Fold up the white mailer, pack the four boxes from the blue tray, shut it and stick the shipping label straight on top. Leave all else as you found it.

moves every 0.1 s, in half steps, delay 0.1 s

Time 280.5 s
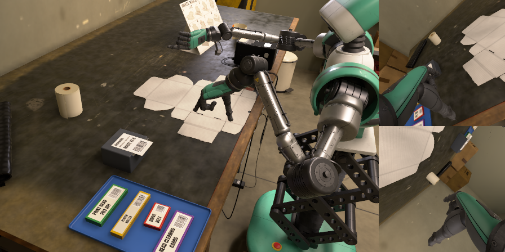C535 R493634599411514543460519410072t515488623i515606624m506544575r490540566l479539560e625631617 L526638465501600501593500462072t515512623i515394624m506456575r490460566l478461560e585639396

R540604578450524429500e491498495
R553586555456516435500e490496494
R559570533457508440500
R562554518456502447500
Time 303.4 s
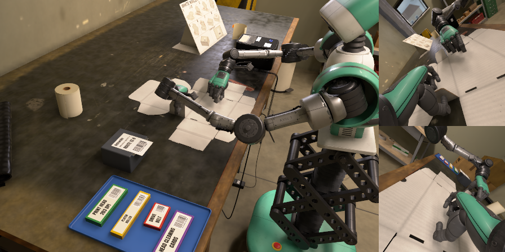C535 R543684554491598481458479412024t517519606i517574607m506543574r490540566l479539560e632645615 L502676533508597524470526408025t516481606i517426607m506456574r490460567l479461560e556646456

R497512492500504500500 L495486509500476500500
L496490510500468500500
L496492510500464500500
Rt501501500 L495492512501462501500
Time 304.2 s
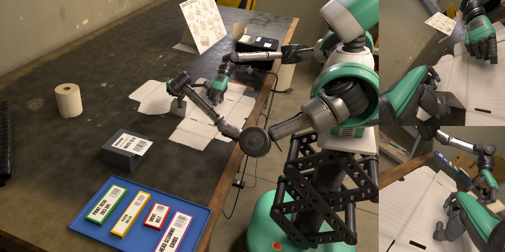C535 R542686552491598482455479413024t517520606i517574607m506543574r490540566l479539560e631646614 L500671538497597525513525404025t516481606i517426607m506456574r490460567l479461560e561653447

Re500496503 L503512521500462500500
L504516522501462501500t501500500
L506524524501462501500
L506536524500462500500
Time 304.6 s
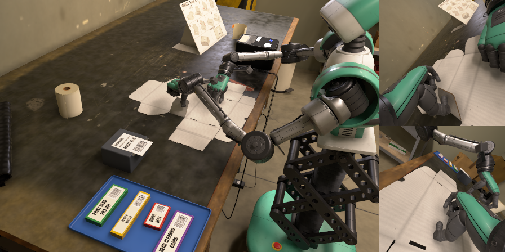C535 R542686552491598482456479413024t517520606i517574607m506543574r490540566l479539560e631645615 L500673541491597524537525410025t516481606i517426607m506456574r490460567l479461560e563656445

L503544518500470500500
Rt500500501 L505542512500482500500
L504502501500498500500
L504450493500510500500
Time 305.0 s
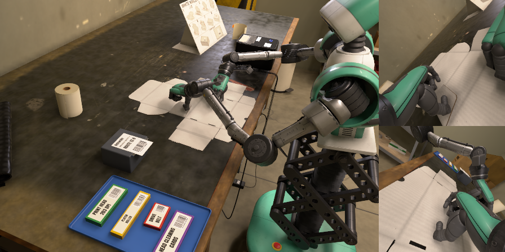C535 R542686552491598481455479413024t517520606i517574607m506543574r490540566l479539560e631646615 L501681546485597521558526422025t517480606i517426607m506456574r490460567l479461560e566661447

L505426483500518500500
L510432477500524500500t499500500
Rt499500500 L512450468500530500500
L513466461499534499500
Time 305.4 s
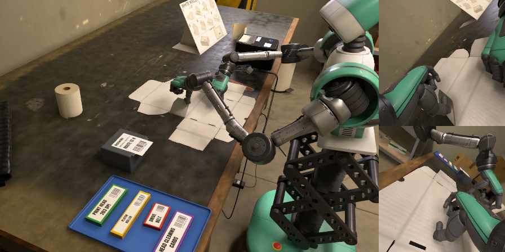C535 R542686552491598482455479413024t517520606i517574607m506543574r490540566l479539560e631645615 L502669543487597523548526416025t517480606i517426607m506456574r490460567l479461560e563656445

L513474458499536499500
L513474458500536500500
L513476458501536499500
Rt500499501 L512478460500536497500
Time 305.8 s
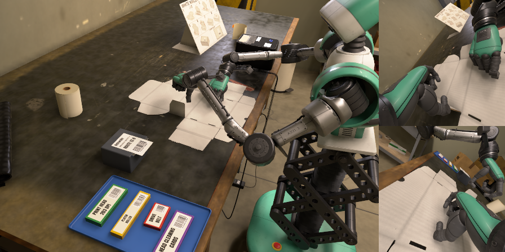C535 R542686552491598481455479413024t516520606i517574607m506543574r490540566l479539560e631646615 L506663535493597525525526407025t516480606i517426607m506456574r490460567l479461560e562653439

L508486475499524499500
L504494490
hold
L499500499501500499500
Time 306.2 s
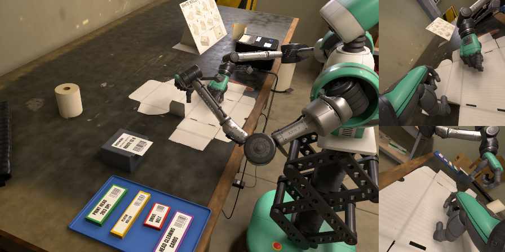C535 R542686552491598482455479413024t516519606i517574607m506543574r490540566l479539560e631646615 L508660529497597525509525404025t516480606i517426607m506456574r490460567l479461560e561651437

hold
L499500501
R501502501t501499501 L503500503500502500500
R502472513 L526506504497514500500
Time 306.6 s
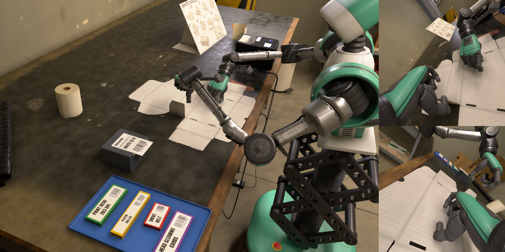C535 R542686552491598482455479413024t516519606i517574607m506543574r490540566l479539560e631646615 L508659529498597526509526404025t516480606i517426607m506456574r490460567l479461560e561651437

R502438528496500502500 L551512505497526500500
R499428552t500500499 L567514509497532500500
R496442571497500503500t499501499 L569516510497534500500
R491458586496500502500 L564526512496534499500
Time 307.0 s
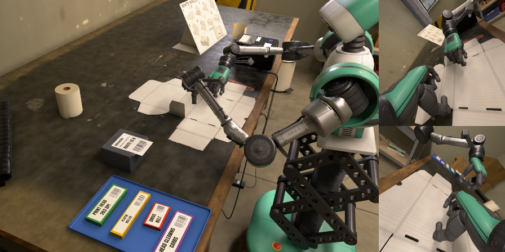C535 R542676558490597480456478413025t517519607i517574607m506543574r490540566l479539560e633642617 L517662530501597524494525403025t516480606i517426607m506456574r490460567l479461560e562652436

R489468594 L559538512496532499500
R485476599497500500500e501480508 L548550513497528500500
R482482596499500501500e492480503 L536560511497522500500
R473500591499500501500e477488493 L526564510497516500500
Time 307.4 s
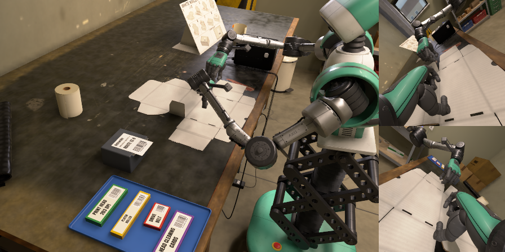C535 R540669578489597478456475414024t516520606i517574607m506543574r490540566l479539560e634639620 L530669532506598521471522407025t516480606i517426607m506456574r490460567l479461560e564655438

R462520582e459494483 L522562509497514500500
R461546562e456502474 L513552506
R468562539e462508474 L504538501
R476560506 L501520499
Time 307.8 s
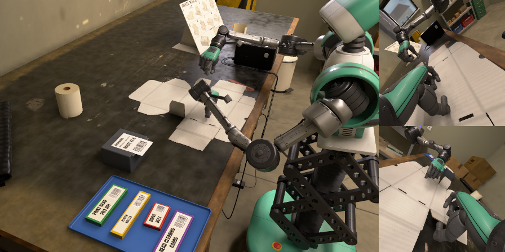C535 R533672595488596476456473414024t516520606i517574607m506543574r490540566l479539560e627637616 L535682534508598519462520410025t516480606i517426607m506456574r490460567l479461560e567659439

R482546476
R481526459
R479510455
R487502467
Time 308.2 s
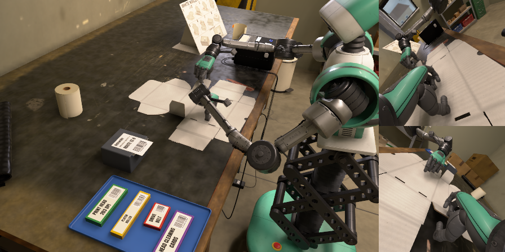C535 R528682593488597477456474414024t516520606i517574607m506543574r490540566l479539560e622640612 L535685534508598519462520410025t516480606i517426607m506456574r490460567l479461560e567660439

hold
hold
hold
L500504500
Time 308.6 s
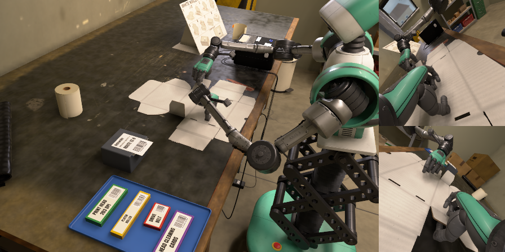C535 R526683588488597477456474414024t516520606i517574607m506543574r490540566l479539560e621641611 L535685534508598519462520410025t516480606i517426607m506456574r490460567l479461560e567660439

L500508500
L500508500
hold
Lt501501501
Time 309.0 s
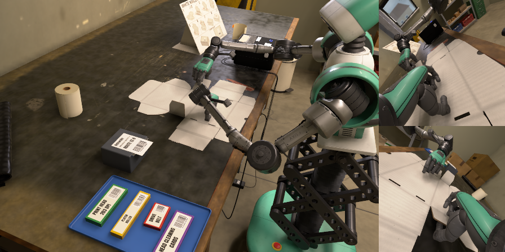C535 R526683588488597477456474414024t516520606i517574607m506543574r490540566l479539560e621641611 L535685534508598519462520410024t516480606i517426607m506456574r490460567l479461560e567660439

hold
R499496499 L500506500501502499500
R497480495500504500500
R491462489500510500500
R483460480500522500500 Lt500502502
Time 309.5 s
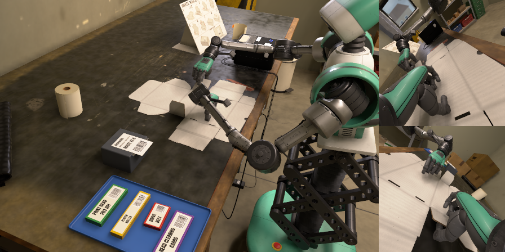C535 R526681588488597477455474415024t516520606i517574607m506543574r490540566l479539560e621640611 L534685534508598519462520410024t517480606i517426607m506456574r490460567l479461560e567660439

R477464472500532500500
R477474469500536500500
R477480469500536500500e516490515
R480490474499538499500 L500508500
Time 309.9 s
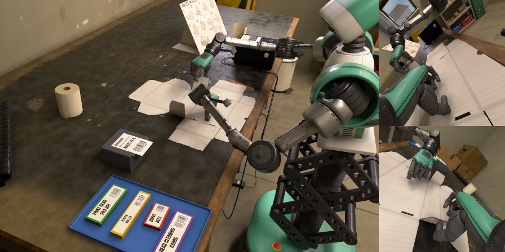C535 R522674583484597481438475426024t516520606i517574607m506543574r490540566l479539560e624639614 L535685534508598519461520410025t517480606i517426607m506456574r490460567l479461560e567660439

R482494478499538501500
R483500480499536501500
R483502480500536500500t501500500
R483506480500538500500 Lt500502501
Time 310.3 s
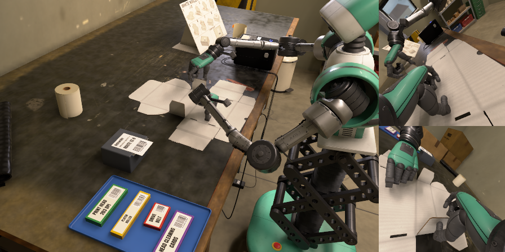C535 R518672578479597485420474445024t516519606i517574607m506543574r490540566l479539560e627638616 L535685534508598519461520410025t517480606i517426607m506456574r490460567l479461560e567660439

R483510480500538500500
R483514480499536499500
R485518481499536499500
R485528481500538500500
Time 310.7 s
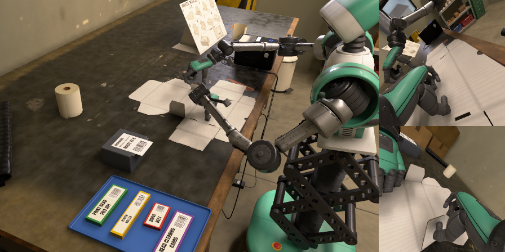C535 R514674574476597492409474469024t517519606i517574607m506543574r490540566l479539560e626638615 L535685534508598519461520410025t517481606i517426607m506456574r490460567l479461560e567660439

R485538481500536500500
R489546485500528500500
R495538490500516500500e494516486
R503494497501500499500
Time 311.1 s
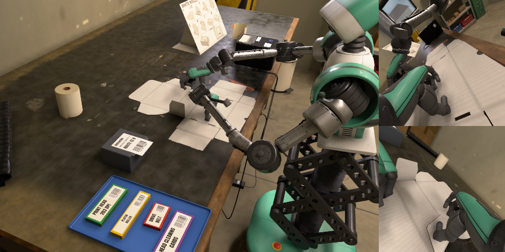C535 R511681570474596497404474492024t517519606i517574607m506543574r490540566l479539560e623643611 L535685534508598519461520410025t517480606i517426607m506456574r490460567l479461560e567660439

R510446504503488500500
R519428506501482501500t499500500 Lt500502502
R529434507500476500500
R542454507499470499500
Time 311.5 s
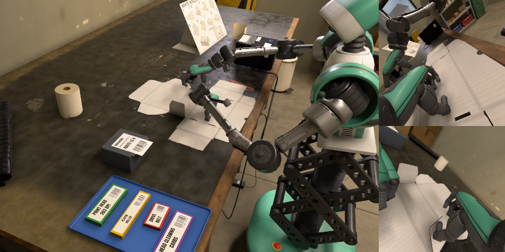C535 R513674570474596497404474487024t517520606i517574607m506543574r490540566l479539560e624639614 L535685534508598519461520410025t517480606i517426607m506456574r490460567l479461560e567660440

R550472510500466500500
R556480509500464500500
R557482511499462499500 Lt501502501
R559484509499462499500
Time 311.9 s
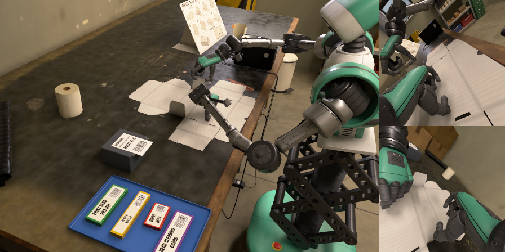C535 R524666572475596491410474465024t516520606i517574607m506543574r490540566l479539560e633634620 L535685534508598519461520410025t517480607i517426607m506456574r490460567l479461560e567660439

R561488509499464499500 L501504496
R574500507500464500500 L503478481501500499500
R585514506500464500500e562494520 L506450460504500498500
R594522506499464499500e568492517 L509446433505500497500t500500499
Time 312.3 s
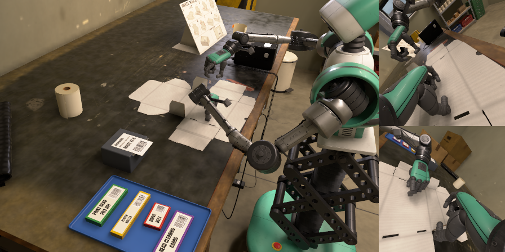C535 R538664573478596485423474442024t516520606i517574607m506543574r490540566l479539560e643633625 L535684533508598519462520410026t517481607i517426607m506456574r490460567l479461560e567660438

R598524504499462499500 L510464413t499499499
R598524504499462499500 L510478402503500497500
R598528504500464497500 L512488399t499499500
R589534502503468497500 L513494401501500499500
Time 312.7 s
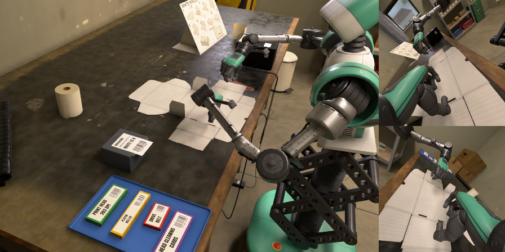C535 R556668574482596480438474426024t516520606i517574607m506543574r490540566l479539560e658631628 L536675518509597522462523410026t517481607i517426607m506456574r490460567l479461560e572657424

R578544500503474497500 L516504410
R558556495504486496500 L521528431496502502500
R538560491505494494500 L524548457490502502500e529484459
R519542493504498496500 L514538481
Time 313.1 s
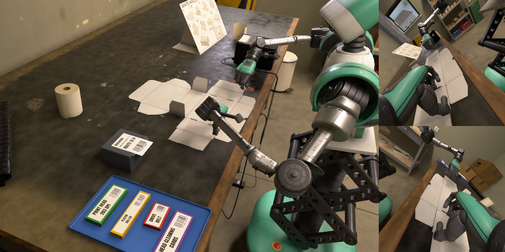C535 R575678574488597479455476414024t516520606i517574607m506543574r490540566l479539560e668629629 L540677497508597522462524410025t516481607i517426607m506456574r490460567l479461560e581652408

L505514494
hold
hold
R501520499 L500518500
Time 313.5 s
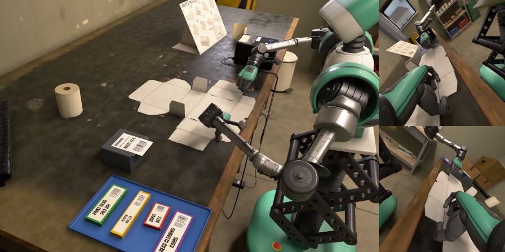C535 R577683573490598481455479413024t516520606i517574607m506543574r490540566l479539560e669630628 L542681494508598519462521410025t516481607i517426607m506456574r490460567l479461560e583651406

R503536500 L499534501
R503528500 L500528500
hold
R500512500t501499501
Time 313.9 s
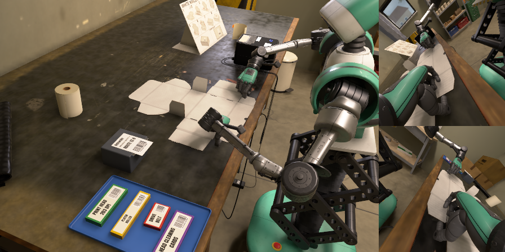C535 R578686573490598481455479413023t516520606i517574607m506543574r490540566l479539560e669631628 L542686495508598519462521410025t516481607i517426607m506456574r490460567l479461560e583653406

R500512500
Lt501501500
L499506501
Rt501498501 L499508501
Rt501498502 L499508501t502501501
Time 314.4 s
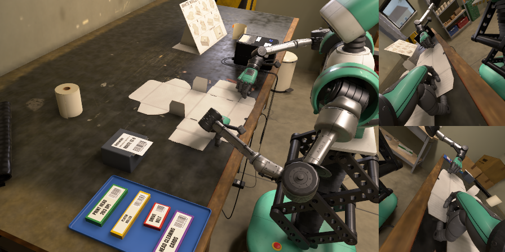C535 R578687573490598482455480413023t516521606i517574607m506543574r490540566l479539560e668631628 L542686494508598519462520410024t516480606i517426607m506456574r490460567l479461560e583653406

hold
Rt501497502
Lt501502501
R499512499 L500508503
R497510492t501497502 L505506510
R493506483 L507504517
R490504478t501498502e487504499 L508504521t501501501
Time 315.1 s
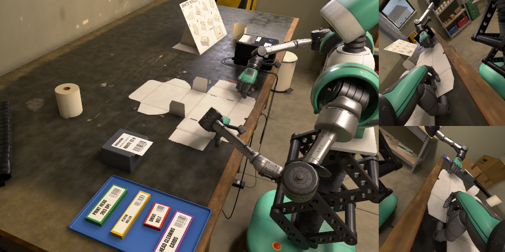C535 R578686573490598483455480413024t516519606i517574607m506543574r490540566l479539560e668631628 L542686495508598518462520410025t516481606i517426607m506456574r490460567l479461560e583653406

R490502478 L508502521
R493502483
Rt501502500 L506504511t500497500
Rt501504499 Lt500496499
